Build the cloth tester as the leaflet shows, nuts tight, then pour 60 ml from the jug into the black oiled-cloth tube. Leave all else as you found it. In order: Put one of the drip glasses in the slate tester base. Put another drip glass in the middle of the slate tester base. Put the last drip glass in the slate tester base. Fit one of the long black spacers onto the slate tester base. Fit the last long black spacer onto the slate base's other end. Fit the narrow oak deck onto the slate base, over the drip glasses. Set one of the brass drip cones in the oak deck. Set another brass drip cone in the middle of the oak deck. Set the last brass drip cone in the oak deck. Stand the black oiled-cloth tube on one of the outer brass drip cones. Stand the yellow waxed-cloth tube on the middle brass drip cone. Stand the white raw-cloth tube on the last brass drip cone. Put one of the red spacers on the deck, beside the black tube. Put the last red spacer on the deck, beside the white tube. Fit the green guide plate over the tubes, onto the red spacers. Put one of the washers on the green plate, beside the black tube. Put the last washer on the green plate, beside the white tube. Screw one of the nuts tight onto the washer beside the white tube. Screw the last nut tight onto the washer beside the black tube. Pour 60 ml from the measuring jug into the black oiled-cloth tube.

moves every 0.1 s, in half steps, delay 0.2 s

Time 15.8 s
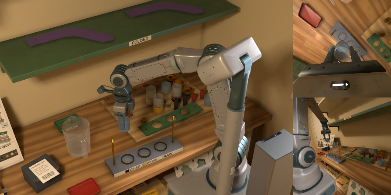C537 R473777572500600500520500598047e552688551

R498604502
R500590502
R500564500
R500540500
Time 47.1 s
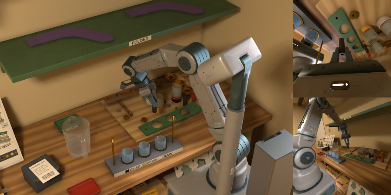C537 R504793626542591503494499600018e538699574

R433466412500498500500
R435466414
R435466414500498500500
R435466414
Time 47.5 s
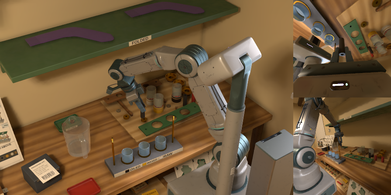C537 R491786608542591503493500600018e536698567

R433466412498498500500
R435466412498498500500
R435468414
R435470414500498500500
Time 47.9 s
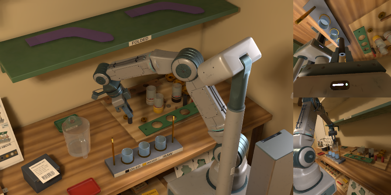C537 R476778589542591504491500600018e531698561

R433476414
R440484419500498500500
R448492430500498500500e461522474
R463500449e470518479
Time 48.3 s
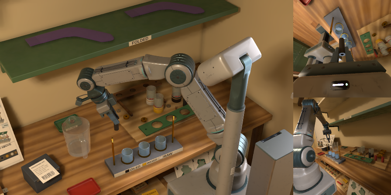C537 R464773573542591504490500600018e526701557

R476504467e480512487
R490506488
hold
hold
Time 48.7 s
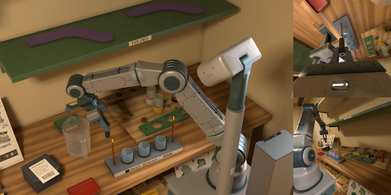C537 R457773564542591505490500599018e519705553

hold
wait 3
R502498502
R507500503
R511500502
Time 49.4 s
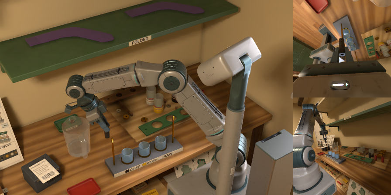C537 R457773564542591505490500599018e519705553

R512502502
R512502502
R511502504
R511500504
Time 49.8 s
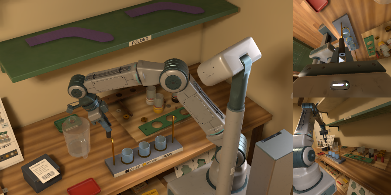C537 R459773564542591505490500599018e520704553

R513500504
R511504502500498502500
R507508503
R502510502500500500500
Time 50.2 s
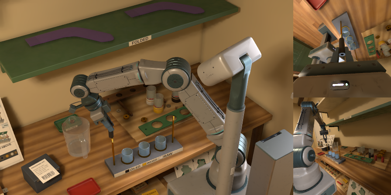C537 R462774565541591505489500599018e523702553

R500510500
R500510500
R502512500
R502512500
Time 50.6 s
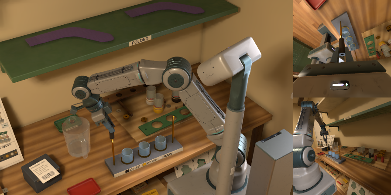C537 R462776565541591505489500599018e523702553

R500512498
R500510498502500500500
R500510498
R502512498502500502500
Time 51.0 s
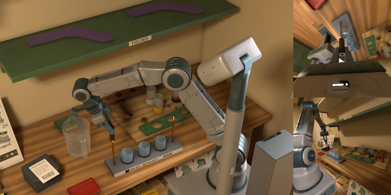C537 R462778565541591505489500599018e522702553

R502512498502500502500
R502510500
R500510500
R500512500
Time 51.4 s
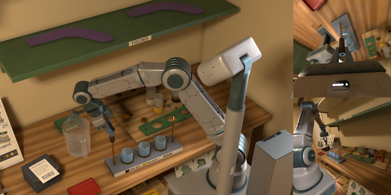C537 R462781565541591507489497599018e522702553

R500512500
R500510500
hold
hold
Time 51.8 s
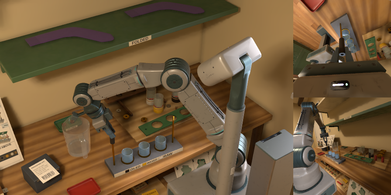C537 R462783565541591507489498599018e521703553

hold
R500516502498500500500
R500536502496500499500
R500564502496500499500
R500580502
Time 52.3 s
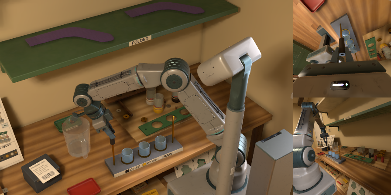C537 R462784565541591506489498599018e521703553

R502588500
R502588500
R500580500
R500570500
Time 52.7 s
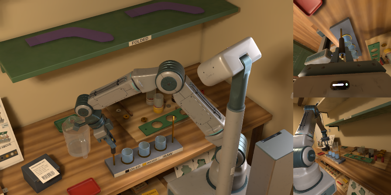C537 R462799565542591505489500599018e516707555

R500550500
R500532500
R500514500
hold
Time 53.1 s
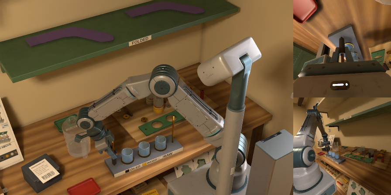C537 R462814565542591505489500599018e511712557

hold
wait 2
R502500502500500500511
hold
R500500500
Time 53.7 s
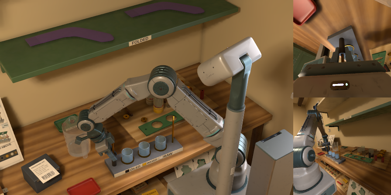C537 R462815565541591505489500599018e510713557

hold
hold
hold
R500480502
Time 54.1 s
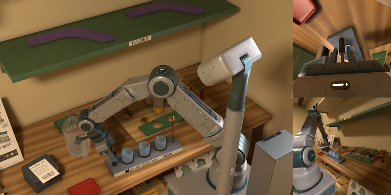C537 R462815565541591505489500599029e510713557

R500456500
R500424500
R502404500
R503390504
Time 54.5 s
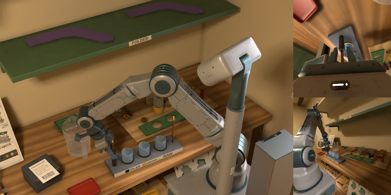C537 R462809565541591505489500599029e512711556

R505386505
R510390512500504500500
R518402523500506500500
R536434545500512498500
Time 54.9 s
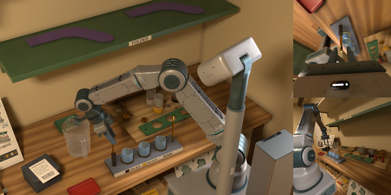C537 R463787566541591505489500599029e520704555

R549468565500516498500
R562500579500520498500
R567518584500520500500
R569532584500520500500
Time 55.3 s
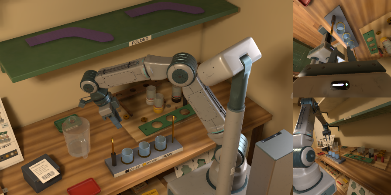C537 R470776576542591501498500600029e527700556

R567538584500520500503
R567542584500520500500
R565542584500520500500
R567540584502522500500
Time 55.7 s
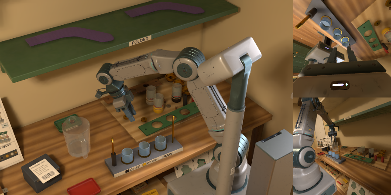C537 R485783595541591494514500599032e534697563

R567540584502522498500
R567536586500522498500
R567532586500520500500
R567528588500520500500e504512538
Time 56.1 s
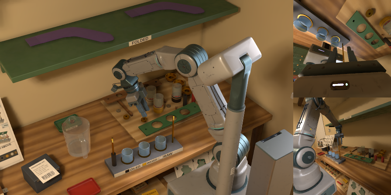C537 R498791612540591488529500596032e536699571

R569524588502520500500e503516540
R567522588500522500500
R569522588500522500500
R569520588500522500500
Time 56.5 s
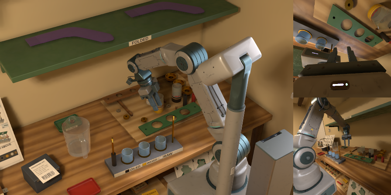C537 R512797629538591482543500590032e538702579

R567520588502522500500
R567518588502522500500
R570520590500522500500
R570520590500522500500
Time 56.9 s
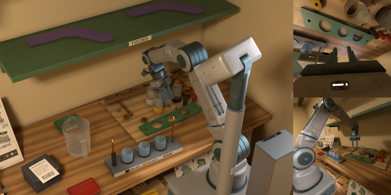C537 R526801647535591476556500583032e540708591

R567520588500520500500
R562518579502518500500
R552520566502516500500
R536520547500512500500
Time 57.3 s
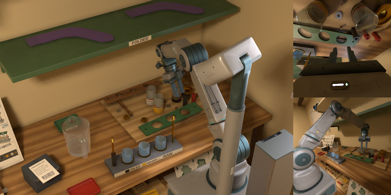C537 R539804664531591471568500574032e543717604

R521518529500508500500
R510510512
hold
hold
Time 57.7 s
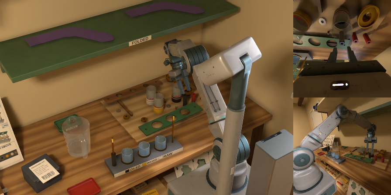C537 R544808671529591469572500569032e545722610

hold
hold
R500514498
R500530498
R500544498
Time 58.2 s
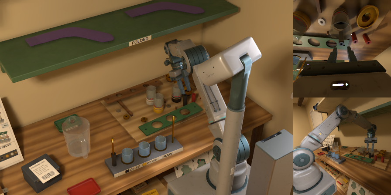C537 R544808671529591470572500569032e545722610

R500546498
R500538500
R500526500
R500514500
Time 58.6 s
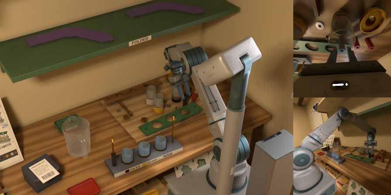C537 R544816671529591469572500569032e545725611

hold
hold
R500498500500500500482
hold
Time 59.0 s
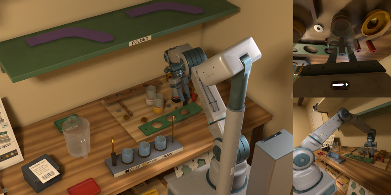C537 R544819671529591470572500569032e544726612

hold
hold
hold
R500500500500500500493
R500500500500500500504
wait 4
R500482500
R499462496
R495442483500498500500
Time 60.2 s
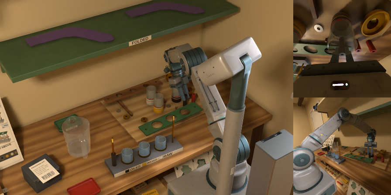C537 R544819671529591470572500569019e544726612

R488438465
R480442439500496500500
R472452416500494500500
R467460402500494500500
